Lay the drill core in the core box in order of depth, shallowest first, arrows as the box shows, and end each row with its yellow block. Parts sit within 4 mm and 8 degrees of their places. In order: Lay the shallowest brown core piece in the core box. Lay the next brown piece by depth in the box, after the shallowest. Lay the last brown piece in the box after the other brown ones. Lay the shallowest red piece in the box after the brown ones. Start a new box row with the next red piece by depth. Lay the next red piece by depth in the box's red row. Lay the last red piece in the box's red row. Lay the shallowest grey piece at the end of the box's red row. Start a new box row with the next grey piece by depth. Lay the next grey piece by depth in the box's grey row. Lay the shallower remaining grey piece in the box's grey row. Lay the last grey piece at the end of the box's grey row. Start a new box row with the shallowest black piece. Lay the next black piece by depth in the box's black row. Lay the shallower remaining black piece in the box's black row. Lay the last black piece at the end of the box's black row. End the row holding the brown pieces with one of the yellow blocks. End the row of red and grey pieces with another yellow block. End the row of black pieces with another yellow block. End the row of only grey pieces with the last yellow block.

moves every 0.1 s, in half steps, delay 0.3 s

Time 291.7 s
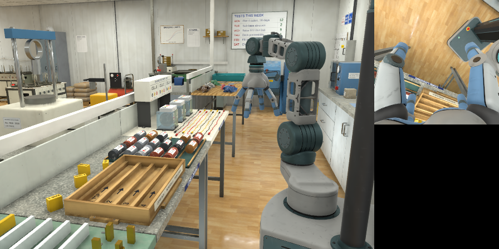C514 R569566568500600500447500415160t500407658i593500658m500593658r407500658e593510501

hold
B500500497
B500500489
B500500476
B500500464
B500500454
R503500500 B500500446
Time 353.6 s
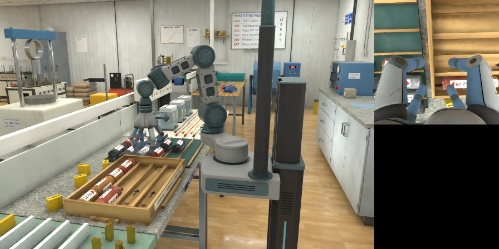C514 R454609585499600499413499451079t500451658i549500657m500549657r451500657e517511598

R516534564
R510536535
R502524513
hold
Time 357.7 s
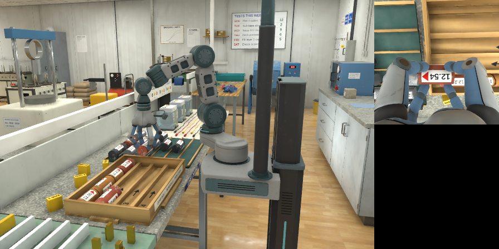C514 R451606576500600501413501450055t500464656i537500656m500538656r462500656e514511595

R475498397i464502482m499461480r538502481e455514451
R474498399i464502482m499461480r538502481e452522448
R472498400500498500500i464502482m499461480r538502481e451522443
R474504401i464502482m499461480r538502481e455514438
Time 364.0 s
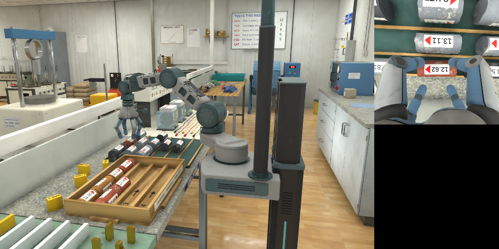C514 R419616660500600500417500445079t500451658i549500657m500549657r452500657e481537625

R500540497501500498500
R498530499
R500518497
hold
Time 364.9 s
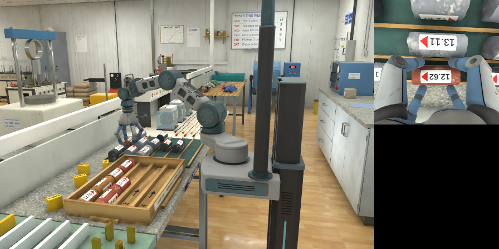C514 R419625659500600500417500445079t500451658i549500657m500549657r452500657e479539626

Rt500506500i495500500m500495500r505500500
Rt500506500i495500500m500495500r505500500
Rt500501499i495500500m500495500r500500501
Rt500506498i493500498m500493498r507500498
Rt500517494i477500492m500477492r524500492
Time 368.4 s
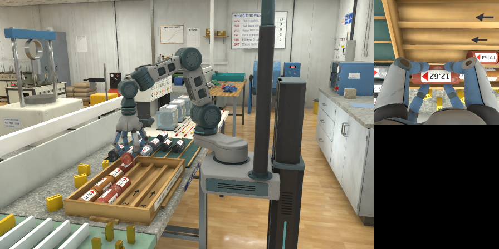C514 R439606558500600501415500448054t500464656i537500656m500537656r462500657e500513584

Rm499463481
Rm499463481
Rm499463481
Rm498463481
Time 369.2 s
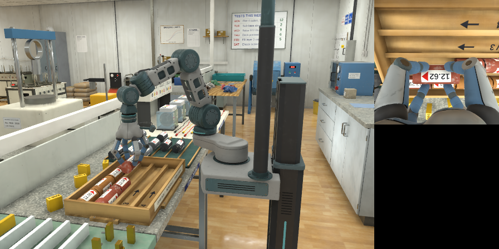C514 R442611545500600501415500448054t500464656i537500656m500537656r462500657e497515580

R498546493498502499500t500523491m498463481r539500480
R500542494m498463481
R500532497500500500500m498463481
R501518498m498463481
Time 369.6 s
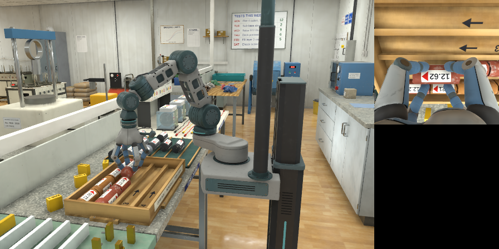C514 R441616544500600501415500448054t500464656i537500656m500537656r462500657e495516578

Rm498463481
Rm498463481
Rm498462481
Rm498462481
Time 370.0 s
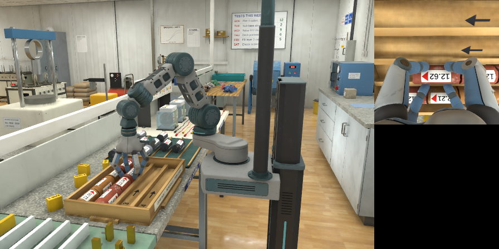C514 R441624543500600500414500448054t500464656i537500656m500537656r462500656e491518576

R500498500t500512496i480500493m499480492r521500492
Rt500501500i499500500m500500499r499500500
R500496500t500498500i502500500m500502500r498500500
R499494502t500496500i504500500m500504500r496500500
R500486503500502500500t500490500i509500500m500509500r492500500
R500470506500504500500t500488501i511500501m500510501r491500501
R503452518500514500500t500492501i508500501m500507501r494500501
R504438538500532500500m500503501
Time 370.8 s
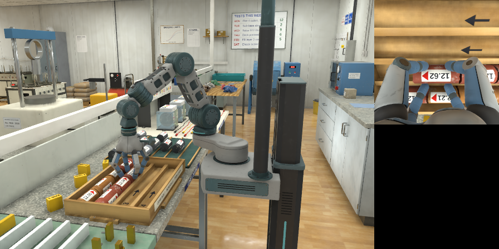C514 R441624543500600500414500448060t500461656i539500657m500540656r459500657e491518576

R505444565501554498500i501500500r499500500
R508464589501574498500
R509482600500584500500
R511494604500586500500
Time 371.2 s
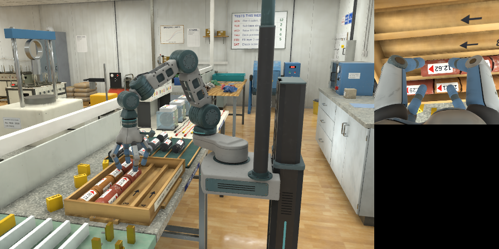C514 R442614547500600500409500459079t500451657i549500658m500549657r452500658e497515580

R511498604500586500500
R508500604500588500500
R510500606501588498500
R508500604501586498500
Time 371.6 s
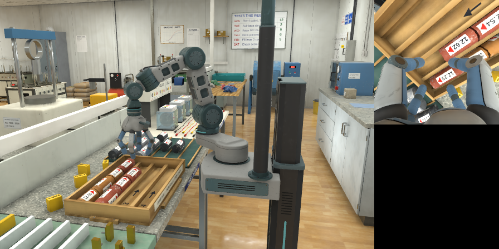C514 R444609568500600500401500517079t500451657i549500657m500549658r451500658e505513590

R510500603500586500500e518504534
R511500604500588500500
R513500605502588501500
R510500603502586501500
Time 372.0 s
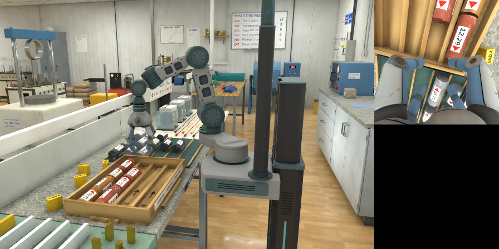C514 R446609588500600500427500568079t500451657i549500657m500549658r451500658e510512597

R510500603500586500500
R510500606500588500500
R510500603501588498500
R508502602501586498500
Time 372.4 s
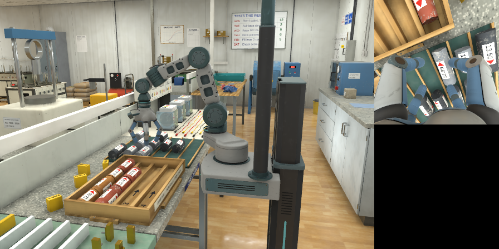C514 R448609610500600500483500599079t500451657i549500657m500549658r451500658e513513604

R508508599502582501500
R510518590502574501500e489516538
R507528569502558501500e489518535
R505536544503536500500
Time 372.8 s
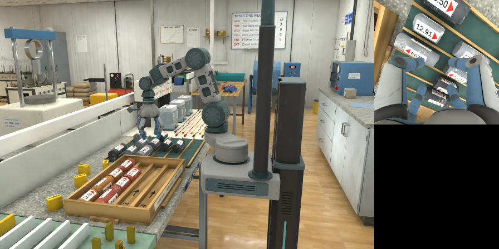C514 R451609632501600499547500588079t500451657i549500657m500549658r451500658e511514610

R502530520503518500500
R500514506
hold
hold
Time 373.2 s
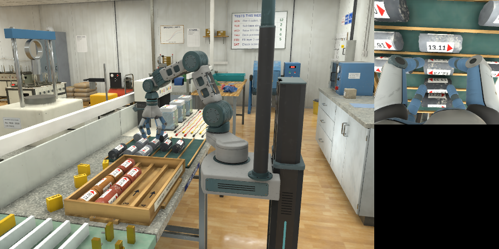C514 R453615650500600499585500553079t500451657i549500657m500549658r451500658e508517617

hold
R500518497
R500536497500498500500
R498540499
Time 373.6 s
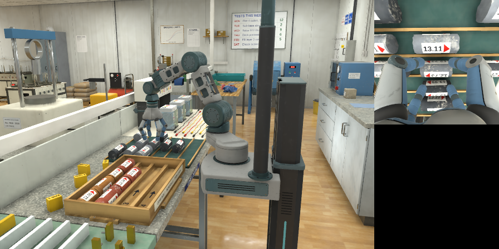C514 R453617651500600500586500551079t500451657i549500657m500549658r451500658e507518618

R500530500
R502516501
R500506500
hold
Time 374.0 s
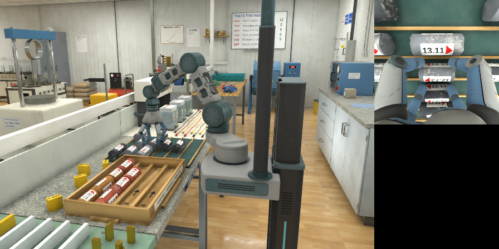C514 R453622651500600500586500552079t500451657i549500657m500549658r451500658e505519619

hold
Rt500505500i495500500m500495500r505500500
hold
Rt500505500i495500500m500495500r505500500
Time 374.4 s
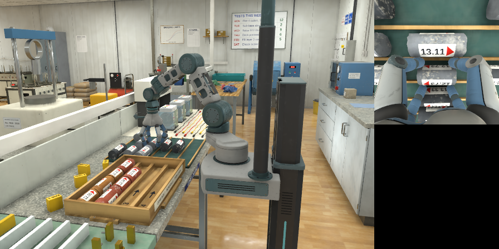C514 R453625651500600500586500552079t500451657i549500657m500549658r451500658e504520620

Rt500505500i495500500m500495500r505500500
Rt500505500i495500500m500495500r505500500
Rt500505500i495500500m500495500r505500500
Rt500505499i492500498m500492498r508500498
Rt500515495i476500492m500476492r525500492
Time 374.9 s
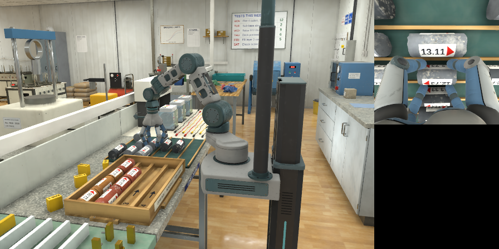C514 R453625651500600500586500552067t500457658i543500657m500543658r457500658e504520620

Rt500525490i462500483m500461482r539500482
Rt500527488i460500480m500459479r541500479
R500498500m500461481r539500480
R500486500t500524490
R500470500
R501442496500496500500
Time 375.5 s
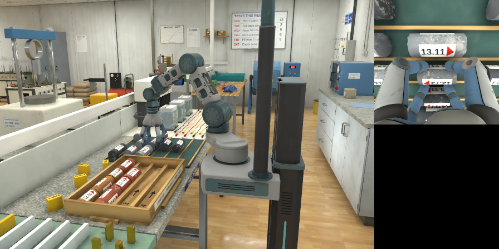C514 R453625651500600500586500552057t500462656i539500657m500538657r461500657e504520620

R500422487500486500500
R497426463500458500500
R495444435500430500500
R495468420500414500500
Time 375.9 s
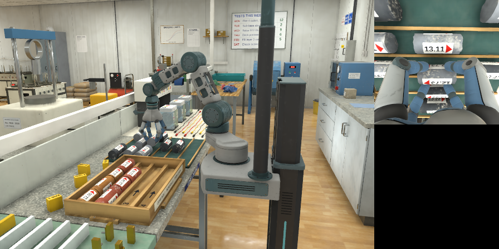C514 R453616650500600500584500554055t500463655i537500656m500537657r462500656e507518618

R496484418498410499500
R495494420498410499500
R494496418500410500500e511496483
R496498418500410500500
